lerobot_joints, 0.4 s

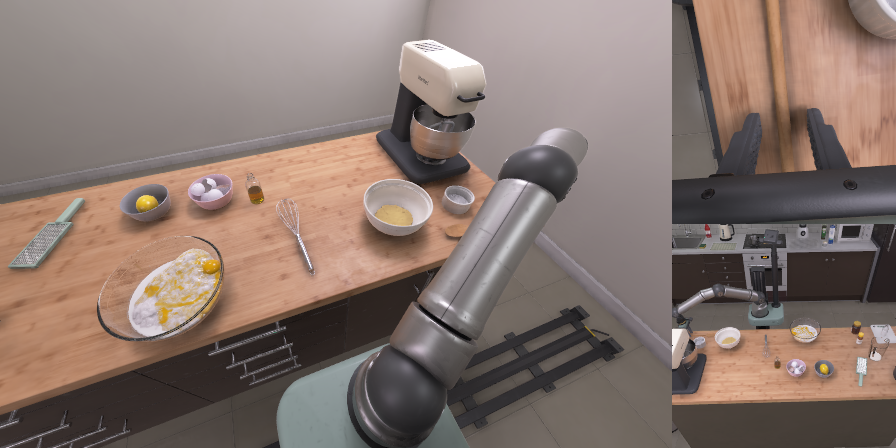R joints 59 54 -10 59 14 80 -158, 344 -554 28, 1 23 -97, 100 -3 0, 38. Torso joints 514. Base. Camera 6 123 612, 62 -22 -76, -34 -94 0
{"j1.pos": 58.6, "j2.pos": 54.1, "j3.pos": -10.0, "j4.pos": 58.8, "j5.pos": 14.2, "j6.pos": 79.8, "j7.pos": -157.6, "grip.pos": 34, "t1.pos": 513.5, "forward.pos": 0.0, "left.pos": 0.0, "turn_left.pos": 0.0}

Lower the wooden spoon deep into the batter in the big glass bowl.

{"j1.pos": 57.2, "j2.pos": 51.9, "j3.pos": -10.8, "j4.pos": 64.6, "j5.pos": 13.1, "j6.pos": 71.8, "j7.pos": -157.6, "grip.pos": 34, "t1.pos": 513.5, "forward.pos": 0.0, "left.pos": 0.0, "turn_left.pos": 0.0}
